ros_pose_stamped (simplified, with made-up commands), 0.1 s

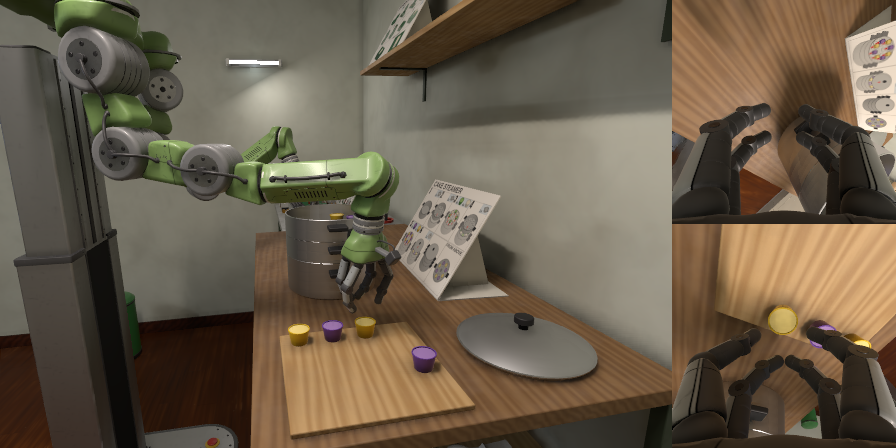R 545 -326 926, -7 13 -99, -91 -42 0, 50, tips 18 -33 146, 18 33 147, -18 8 147, -18 -8 147. L 512 269 1024, 32 -23 -92, 75 -53 40, 30, tips 18 23 147, 18 -23 146, -18 -23 147, -18 23 146. Base. Camera 365 -1035 1242, 18 96 -21, 98 -19 -2
right_pose: {position: {x: 0.5452, y: -0.3257, z: 0.9264}, orientation: {x: -0.841, y: 0.537, z: 0.063, w: 0.037}}
right_gripper: {position: 0.0498}
right_thumb: {thumb_x: 0.0184, thumb_y: -0.0327, thumb_z: 0.1464}
right_index: {index_x: 0.0184, index_y: 0.0331, index_z: 0.1469}
right_middle: {middle_x: -0.0184, middle_y: 0.0082, middle_z: 0.1469}
right_ring: {ring_x: -0.0184, ring_y: -0.0082, ring_z: 0.1469}
left_pose: {position: {x: 0.5119, y: 0.2692, z: 1.0240}, orientation: {x: 0.869, y: 0.451, z: 0.092, w: 0.181}}
left_gripper: {position: 0.0302}
left_thumb: {thumb_x: 0.0181, thumb_y: 0.0233, thumb_z: 0.1465}
left_index: {index_x: 0.0184, index_y: -0.0229, index_z: 0.1464}
left_middle: {middle_x: -0.0184, middle_y: -0.0227, middle_z: 0.1468}
left_ring: {ring_x: -0.0184, ring_y: 0.0233, ring_z: 0.1464}
base: {forward: 0.0000, left: 0.0000, turn_left: 0.000}

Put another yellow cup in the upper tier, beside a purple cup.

right_pose: {position: {x: 0.5455, y: -0.3248, z: 0.9235}, orientation: {x: -0.841, y: 0.537, z: 0.060, w: 0.037}}
right_gripper: {position: 0.0494}
right_thumb: {thumb_x: 0.0184, thumb_y: -0.0325, thumb_z: 0.1464}
right_index: {index_x: 0.0184, index_y: 0.0334, index_z: 0.1471}
right_middle: {middle_x: -0.0184, middle_y: 0.0080, middle_z: 0.1468}
right_ring: {ring_x: -0.0184, ring_y: -0.0080, ring_z: 0.1468}
left_pose: {position: {x: 0.5119, y: 0.2694, z: 1.0239}, orientation: {x: 0.869, y: 0.451, z: 0.092, w: 0.181}}
left_thumb: {thumb_x: 0.0181, thumb_y: 0.0239, thumb_z: 0.1466}
left_index: {index_x: 0.0184, index_y: -0.0226, index_z: 0.1464}
left_middle: {middle_x: -0.0184, middle_y: -0.0229, middle_z: 0.1468}
left_ring: {ring_x: -0.0184, ring_y: 0.0236, ring_z: 0.1464}
base: {forward: 0.0001, left: -0.0001, turn_left: 0.000}
